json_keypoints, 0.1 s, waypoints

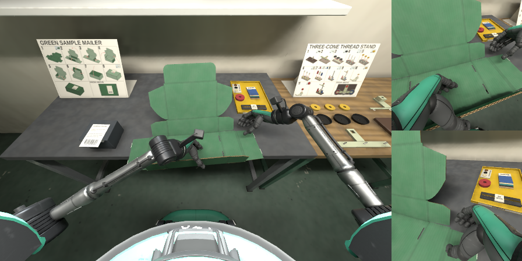R 503 -222 823, -22 60 -77, 97 9 -21, 54, tips 15 13 124, 21 81 125, 4 81 125, -12 82 121, -28 84 109. L 360 -20 818, -17 -54 -82, -96 -9 26, 84, tips 15 0 124, 21 -96 127, 4 -102 125, -10 -97 120, -28 -96 107. Base. Head 0 47. Camera 124 0 1305, 60 0 -80, 0 -100 0
{"right": {"points": [528.6, -294.7, 915.1, 466.6, -225.6, 830.5, 538.4, -219.3, 815.2], "thumb": [15.1, 12.5, 124.2], "index": [20.9, 81.0, 125.3], "middle": [4.2, 81.4, 125.1], "ring": [-12.1, 81.8, 121.3], "little": [-27.6, 83.9, 109.2]}, "left": {"points": [380.3, 44.3, 917.2, 309.8, -25.1, 831.6, 410.0, -15.7, 804.8], "thumb": [15.3, 0.2, 124.4], "index": [20.8, -96.2, 127.0], "middle": [4.2, -101.7, 125.0], "ring": [-10.0, -96.9, 120.4], "little": [-27.8, -96.1, 106.5]}, "base": [0.0, 0.0, 0.000], "head": [0.000, 0.819]}

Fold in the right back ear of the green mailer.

{"right": {"points": [529.4, -294.7, 911.0, 467.2, -225.7, 826.5, 539.4, -219.3, 811.1], "thumb": [14.5, 12.0, 124.1], "index": [20.9, 81.3, 124.9], "middle": [4.3, 81.6, 124.9], "ring": [-12.2, 81.6, 121.2]}, "left": {"points": [380.7, 44.1, 911.5, 305.3, -25.9, 828.9, 410.2, -16.5, 798.1], "thumb": [15.1, 6.9, 124.4], "index": [21.0, -100.0, 125.3], "middle": [4.2, -100.7, 125.0], "ring": [-13.0, -101.9, 121.4], "little": [-27.8, -101.2, 104.5]}, "base": [-0.1, 0.1, 0.000], "head": [0.000, 0.818]}
